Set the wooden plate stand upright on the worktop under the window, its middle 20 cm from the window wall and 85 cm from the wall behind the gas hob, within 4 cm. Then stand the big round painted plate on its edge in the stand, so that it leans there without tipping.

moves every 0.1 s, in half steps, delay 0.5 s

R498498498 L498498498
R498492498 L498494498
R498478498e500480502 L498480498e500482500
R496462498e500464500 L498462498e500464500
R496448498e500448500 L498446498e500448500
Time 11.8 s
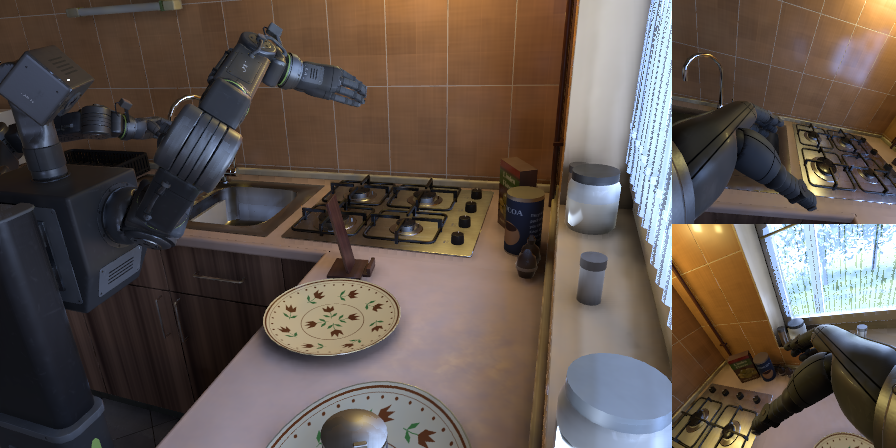C523 R498545519531555577593498464081t513490603i518589604m503590605r489590602l476588586e450544422 L390580592584554504496513401081t513510603i518411604m503411605r489410602l476412586e278573577

R496446498e500444500 L496444498e500444500
R498454498e502452500 L496454498e500452500
L498472498
hold
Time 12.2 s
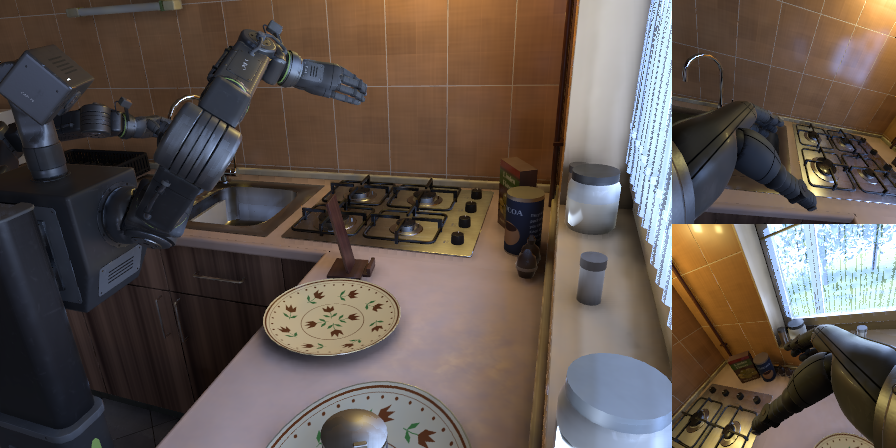C523 R498542519531555577593498464081t513490603i518589604m503590605r489590602l476588586e450542423 L390577592584554504496513401081t513510603i518411604m503411605r489410602l476412586e278571577

hold
hold
hold
R496498498500498500500
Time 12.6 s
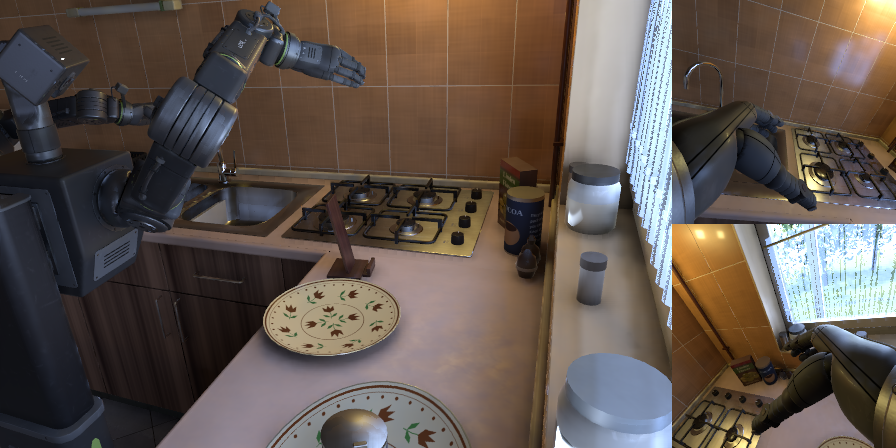C523 R498535519531555577593498464081t513490603i518589604m503590605r489590602l476588586e450534423 L389569592584554504496513401081t513510603i518411604m503411605r489410602l476412586e278563577

R496508504496486502500t500506501i500494501m500494500r500494500l500496502
R495518512494470504500t500511501i500489501m500488500r500488500l500491504
R497528518490458505500t500511501i500488501m500488500r500488500
R498532520487454507500t500512500i500489500m500488500r500489500l500495502
R498532522488452505500t500511500i500489500m500488500r500488500l501493502
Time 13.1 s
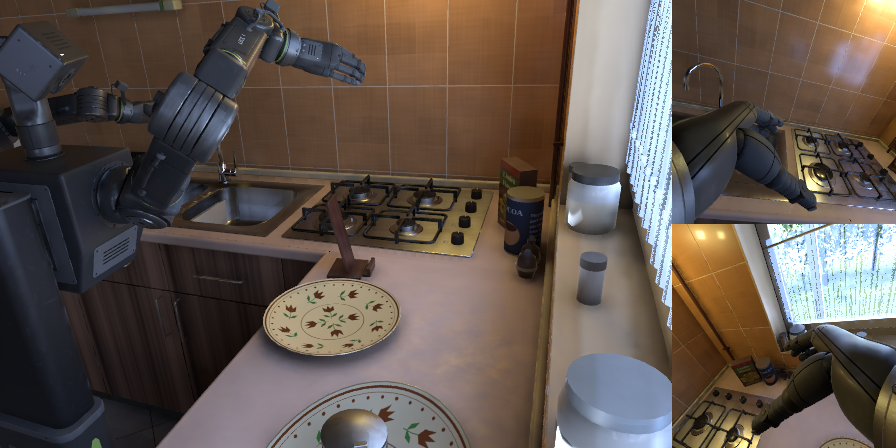C523 R498534519531555577593498464081t513490603i518589604m503590605r489590602l476588586e450534423 L390569592584554504496513401081t513510603i518411604m503411605r489410602l476412586e278563577

R496532524488452505500t500512500i500489500m500488500r500488500l501489502
R494532524486452503500t500504500i500499500m500499500r500494500
R492530523486452503500t501516498i500493499m500497499r500495500l500492501
R492532523486452501500t500502500i500496500m500496500
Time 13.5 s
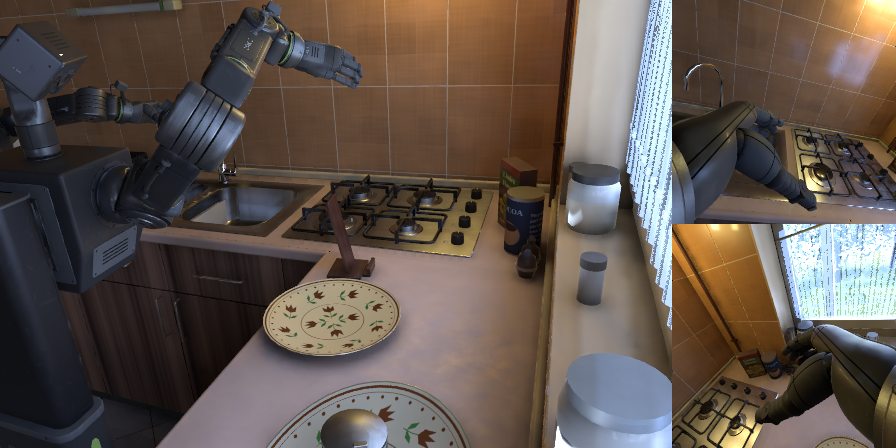C523 R497538521518559579598499479064t513501605i518577606m503578605r490578602l476580589e455540422 L389569592584554504496513401081t513510603i518411604m503411605r489410602l476412586e278563577

R494532524486452501500i500498500m500498500
R494534524486452499500t501512498i500492499m500495500
R494534524486452499500t500499500i500499500m500499500
R494532526486452499500t500498500i500501500
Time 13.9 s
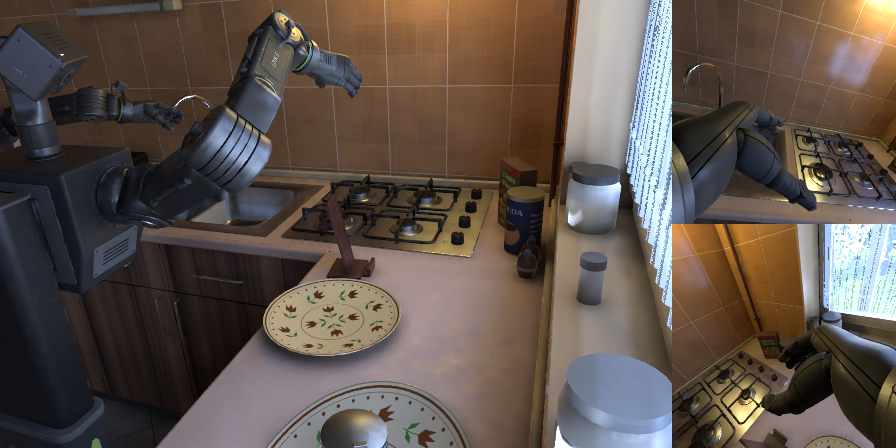C523 R496543525495565576600501505044t513512605i518568606m503568605r490566602l477569592e462548423 L390569592584554504496513401081t513510603i518411604m503411605r489410602l476412586e278563577

R494532526486452497500
R492532525486452497500
R492534523486452495500e531520543
R492534523486454495500e523506538
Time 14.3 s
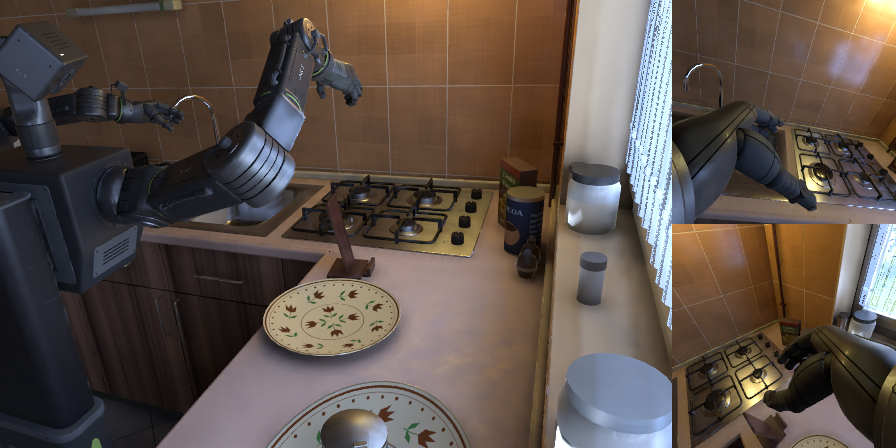C523 R495549529476571566595503532028t513521604i518560605m503564605r490564602l477566592e469554428 L390569592584554504496513401081t513510603i518411604m503411605r489410602l476412586e278563577

R492534523489454493500e515488535
R490534525489454493500e515488537
R490532525489452491500e513482539
R490534525489452491500e509474539
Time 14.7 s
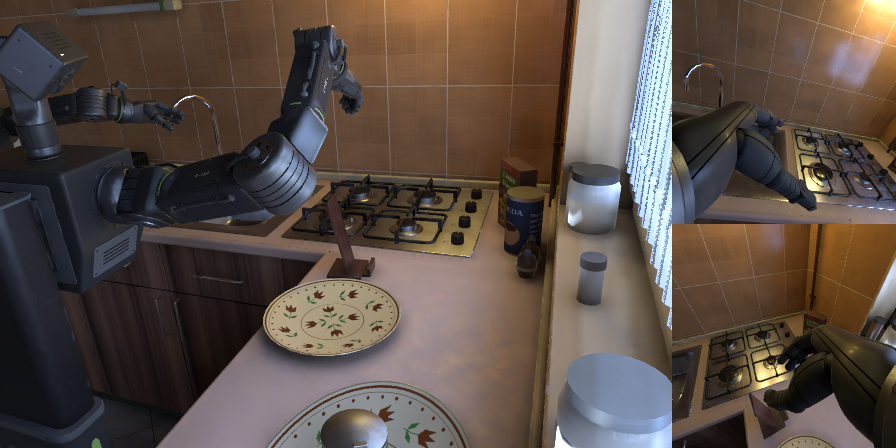C523 R494555533460576552583506555035t513516604i518563605m503564605r490564602l477566592e476560435 L390569592584554504496513401081t513510603i518411604m503411605r489410602l476412586e278563577

R490534525491452489500e507468541
R490534525491452489500
R488532525493452489500
R488534525493452489500
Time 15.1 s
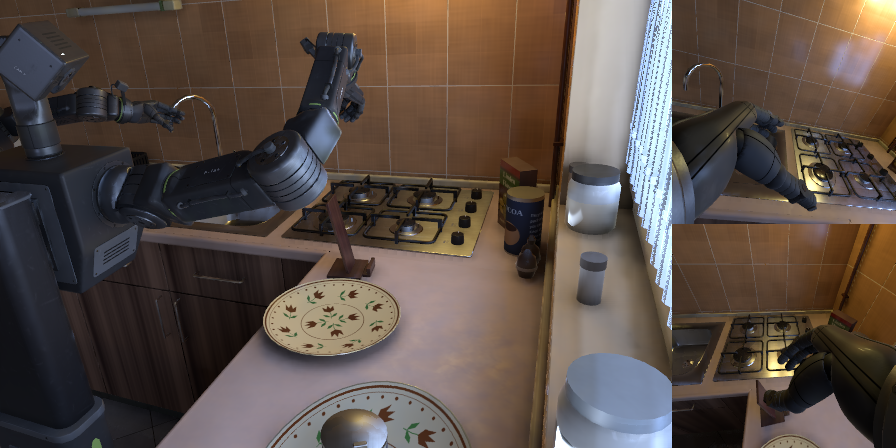C523 R493561537452581534566508575035t513516604i518563605m503564605r490564602l477566592e478558441 L390569592584554504496513401081t513510603i518411604m503411605r489410602l476412586e278563577

R488534523493454487500
R488536523495454488500
R488534523495454488500
R488534523497452488500
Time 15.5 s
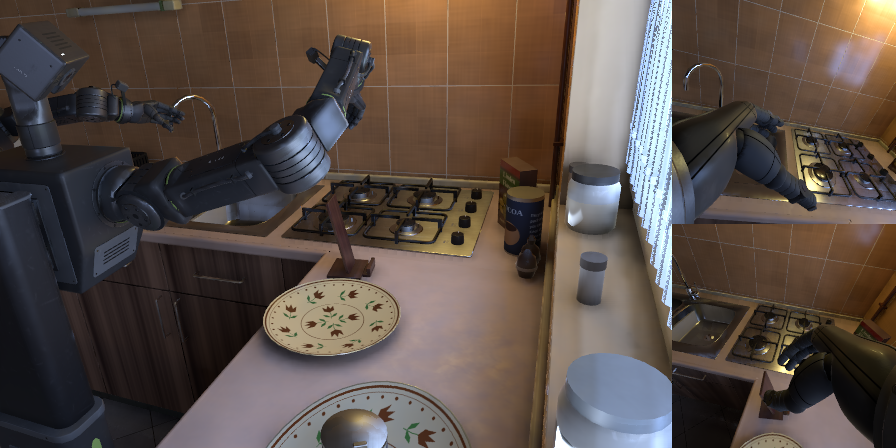C523 R492567540450585515544510589035t513516604i518563605m503564605r490564602l477566592e479553447 L390569592584554504496513401081t513510603i518411604m503411605r489410602l476412586e278563577

R488534521497452486500
R488536521497452486500
R488536521499452486500
R486536521499452486500
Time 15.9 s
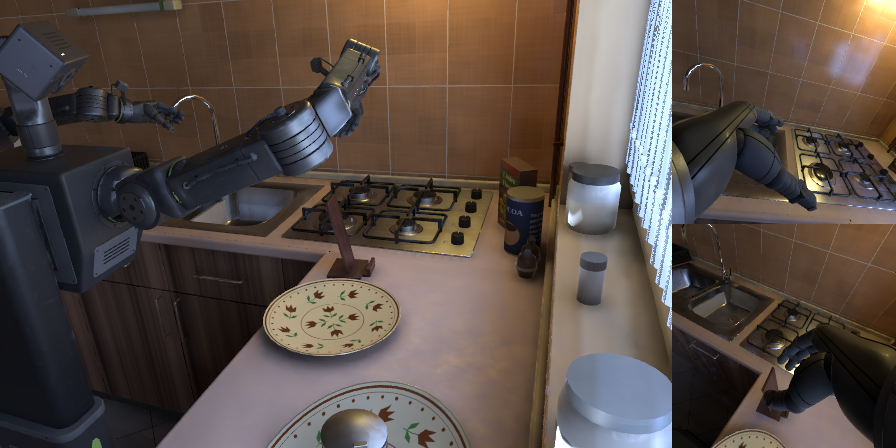C523 R491573544453588499520512597035t513516604i518563605m503564605r490564602l477566592e480549455 L390569592584554504496513401081t513510603i518411604m503411605r489410602l476412586e278563577

R486536519501454486500
R486536519501454484500
R489536517501454484500
R489536517503452486500
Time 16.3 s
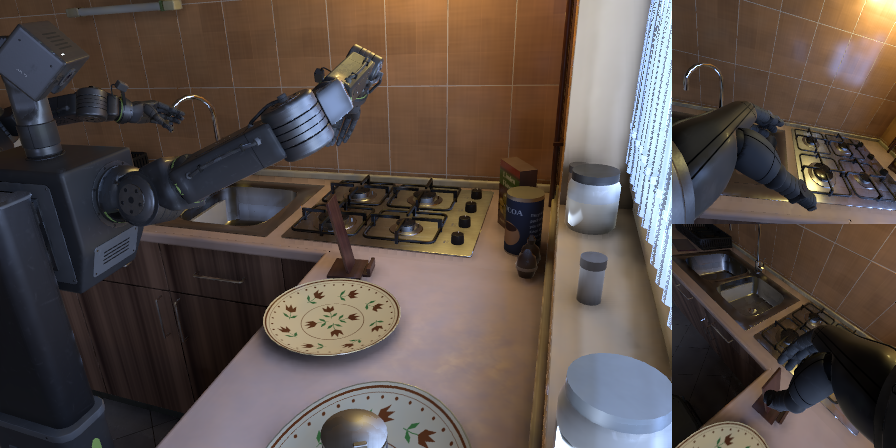C523 R490579547462592485494513599035t513516604i518563605m503564605r490564602l477566592e481547464 L390569592584554504496513401081t513510603i518411604m503411605r489410602l476412586e278563577

R489536517503452486500
R489536517505452486500
R487538515505452486500
R487538515507452487500
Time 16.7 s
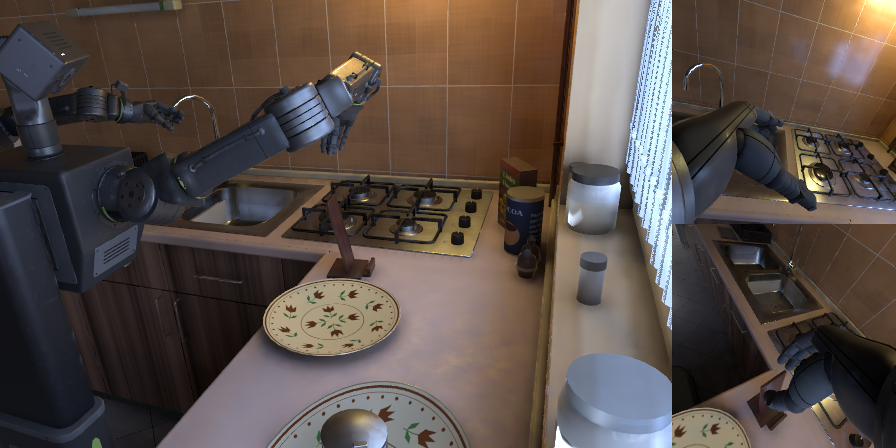C523 R488585550475594477470515594035t513516604i518563605m503564605r490564602l477566592e481546472 L390569592584554504496513401081t513510603i518411604m503411605r489410602l476412586e278563577

R489538513507452489500
R489538513509454489500
R489538511509454489500
R489538511511454489500
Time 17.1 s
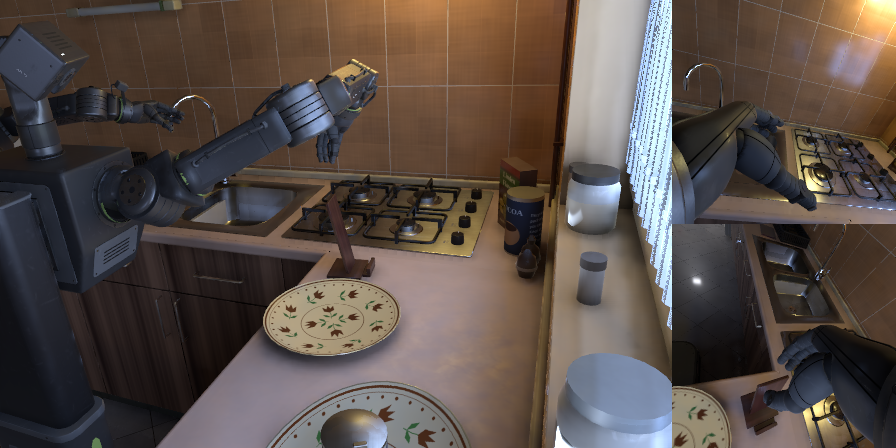C523 R487591553489596474447517583035t513516604i518563605m503564605r490564602l477566592e481546478 L390569592584554504496513401081t513510603i518411604m503411605r489410602l476412586e278563577

R491538509511452489500
R491538509511452491500
R491540507511452491500e496502526
R491540507513452493500e494498526
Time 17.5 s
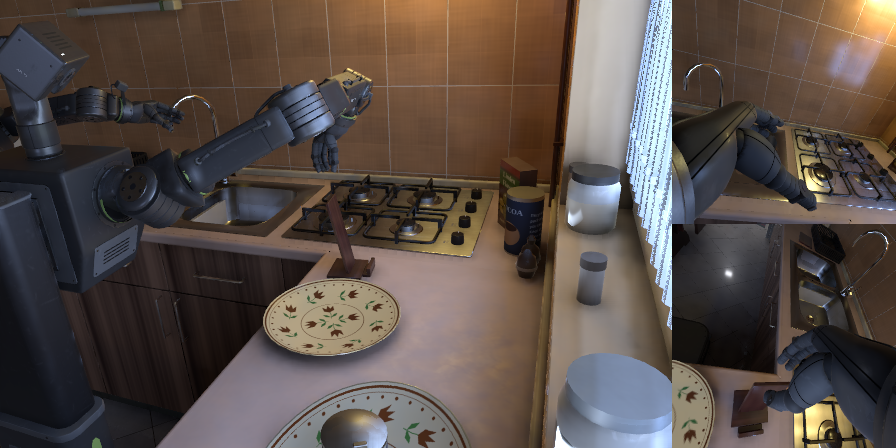C523 R486598556503597476428518567035t513516604i518563605m503564605r490564602l477566592e481548483 L390569592584554504496513401081t513510603i518411604m503411605r489410602l476412586e278563577

R492538505513454493500e494498522
R494526504508468495500
R496514502506482496500
R498504500502494498500
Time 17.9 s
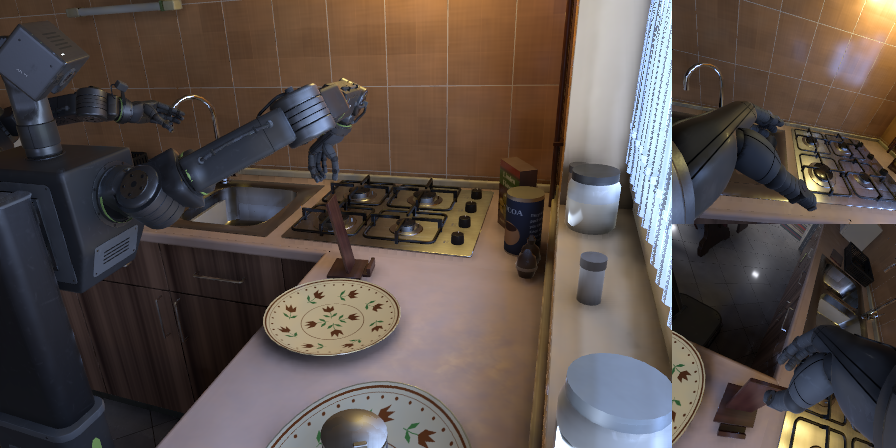C523 R486604558514598484414520546035t513516604i518563605m503564605r490564602l477566592e481550487 L390569592584554504496513401081t513510603i518411604m503411605r489410602l476412586e278563577

R498500498
hold
hold
hold
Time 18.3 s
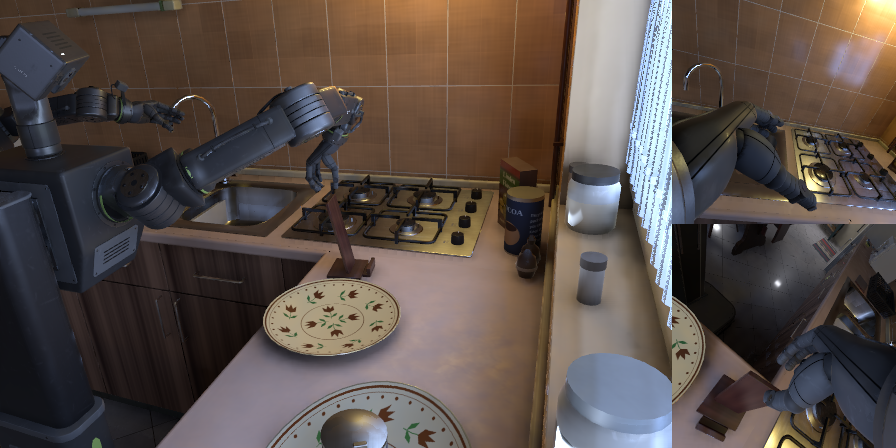C523 R485610560520598494406521527035t513516604i518563605m503564605r490564602l477566592e480549489 L390569592584554504496513401081t513510603i518411604m503411605r489410602l476412586e278563577

hold
R496496496
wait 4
R502524496t500502500i500497500m500497500r500497500l500499500
R506548494t500504500i500495500m500495500r500495500l500497500
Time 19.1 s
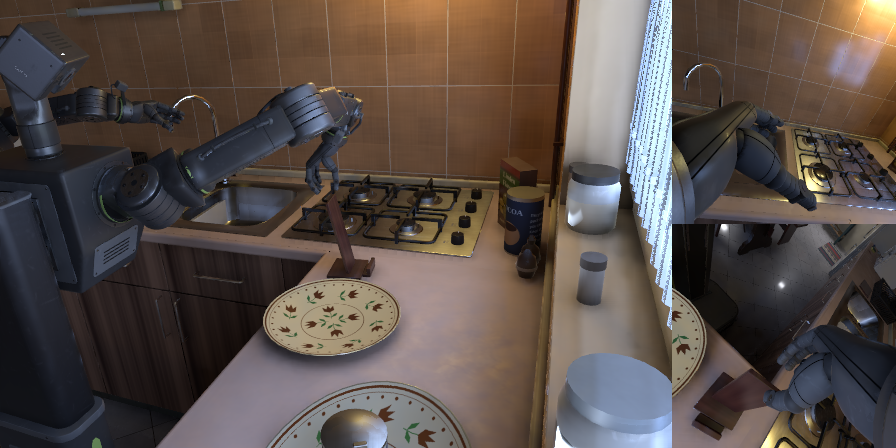C523 R485610560520598495406521526035t513516604i518563605m503564605r490564602l477566592e480549489 L390569592584554504496513401081t513510603i518411604m503411605r489410602l476412586e278563577

R511568493t500504500i500495500m500495500r500495500
R513570493t500504500i500495500m500495500r500495500l500497500
R511562493t500504500i500495500m500495500r500495500l500497500
R508550495t500504500i500495500m500495500r500495500l500497500
R504530496t500504500i500495500m500495500r500494500l500496500
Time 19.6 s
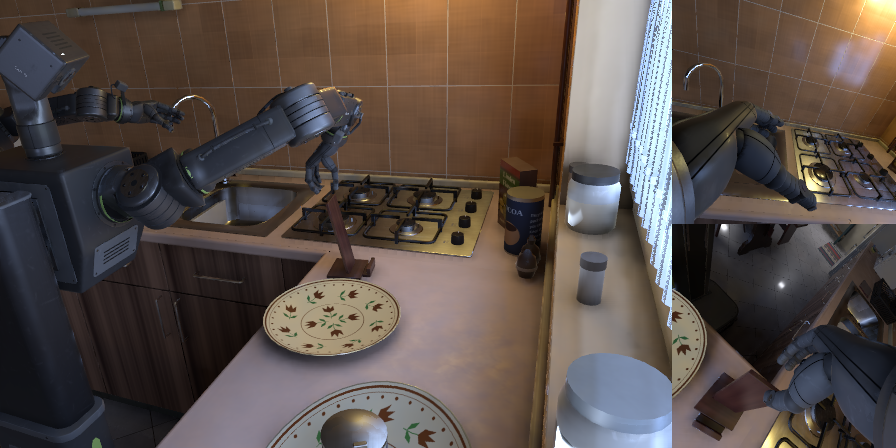C523 R485612560520598495406521526033t513516604i518562605m503562605r490562602l477565592e481551489 L390569592584554504496513401081t513510603i518411604m503411605r489410602l476412586e278563577

Rt500504500i500495500m500495500r500494500l500495500
R498504498t500504500i500495500m500495500r500494500l500495500
Rt500504500i500495500m500495500r500494500l500494500
Rt500504500i500494500m500495500r500494500l500494500
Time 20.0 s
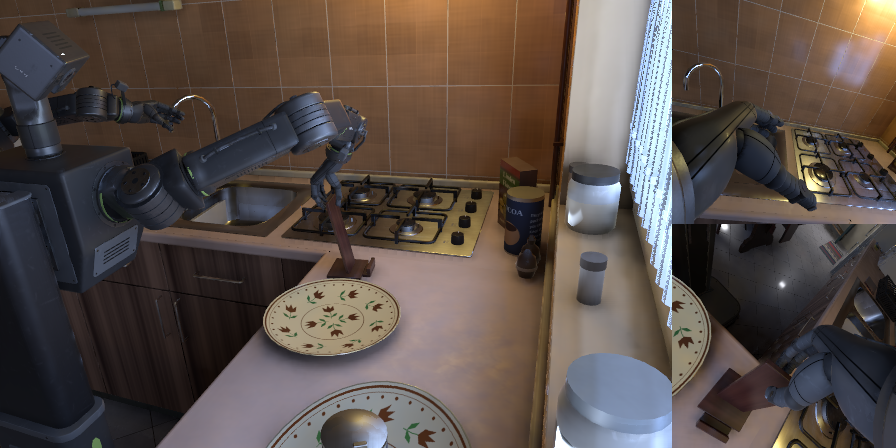C523 R487623559520598494406521525022t513521604i518556605m503556605r490556602l477561592e482555490 L390569592584554504496513401081t513510603i518411604m503411605r489410602l476412586e278563577

R498498498t499504500i500494500m500495500r500499499l500494500
Rt499505500i500494500m500495500l500494500
Rt500508498i500496498m500498499r500498499l500492500
Rt503522490i499489494m500495496r500498499
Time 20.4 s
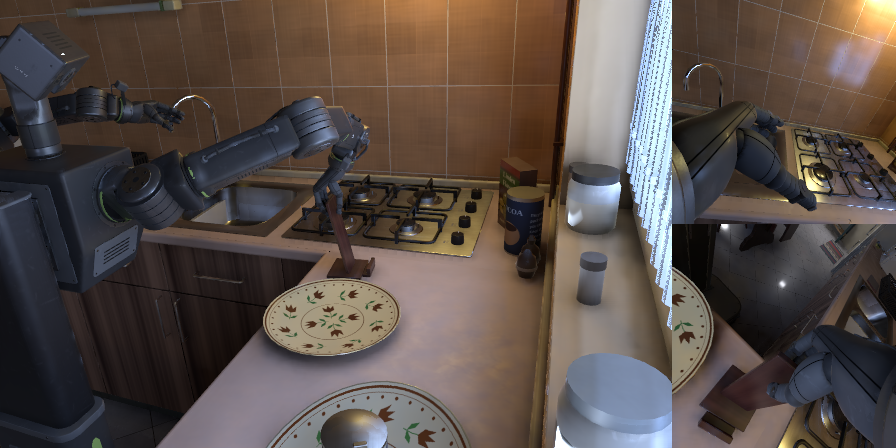C523 R488626559520598495406521526011t513526604i518550606m503549605r490549603l477555592e482556490 L390569592584554504496513401081t513510603i518411604m503411605r489410602l476412586e278563577

Rt505534481i498483490m501492494r501496499
Rt505535479i498481489m501491495r501496498l501497499
R498494498t505534480i498478489m501489495l501497499
R496484498t504533481l501497499 L496498498
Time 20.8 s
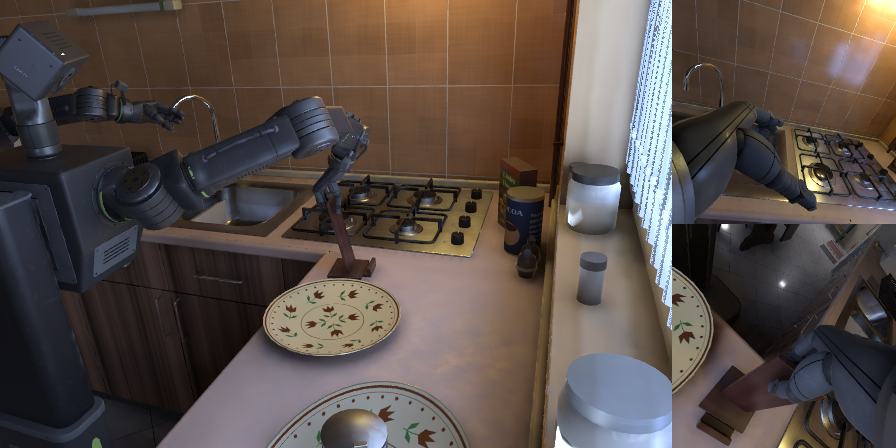C523 R488626559520598495406521526005t513528605i518545606m503546606r489546602l477548592e482556490 L389569592584554504496513401081t513510603i518411604m503411605r489410602l476412586e278563577

R496470498i498476488
R496450498i498476487r500499500
R496436498
R496430498
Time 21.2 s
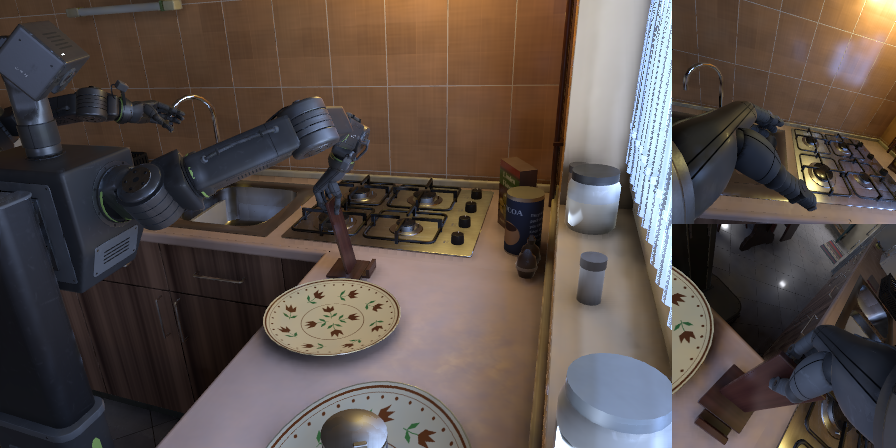C523 R488626559520598495406521525002t514531604i518546606m504545605r490545601l477543592e482556490 L390569592584554504496513401081t513510603i518411604m503411605r489410602l476412586e278563577

R496436498
R496456500
hold
hold
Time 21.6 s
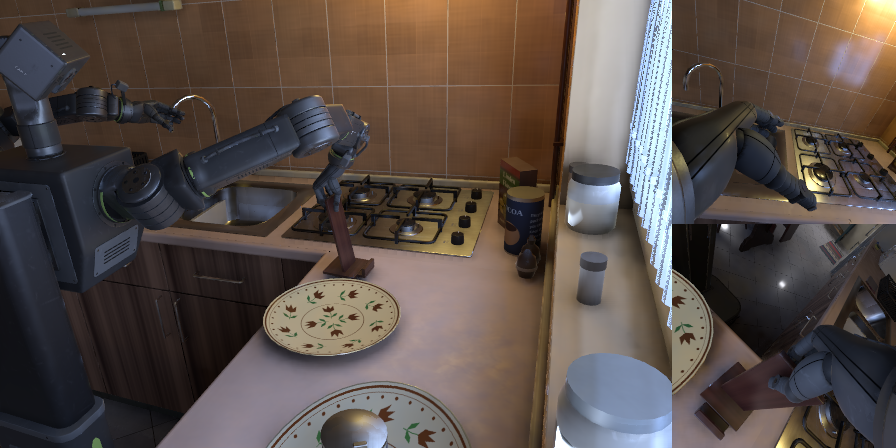C523 R488621559520598495406521525002t515531604i518546606m505544605r490543601l477541591e482554489 L390569592584554504496513401081t513510603i518411604m503411605r489410602l476412586e278563577

R498494498t502534481r500498499l501499499
hold
hold
R509496487500516498500
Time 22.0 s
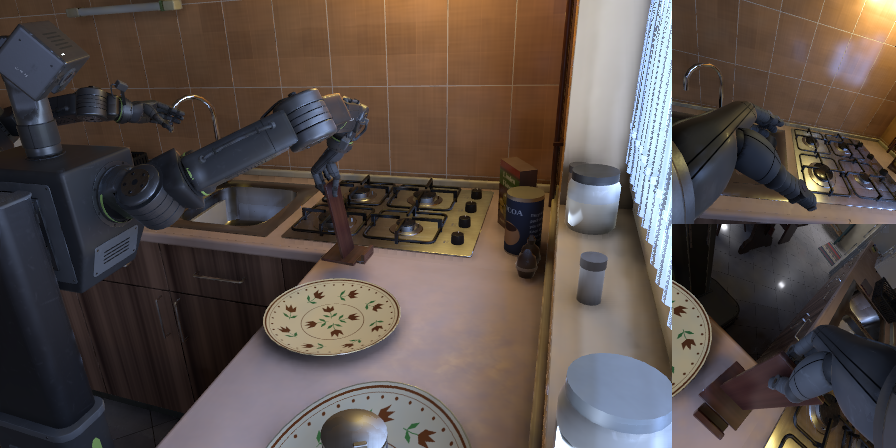C523 R488612559520598495406521526002t515531604i518546606m505544605r490543601l477541592e481551488 L390569592584554504496513401081t513510603i518411604m503411605r489410602l476412586e278563577

R522496476500530498500
R533494467500544498500
R537494461500548500500
R537494461500550500500t501534480r500499500l499501500
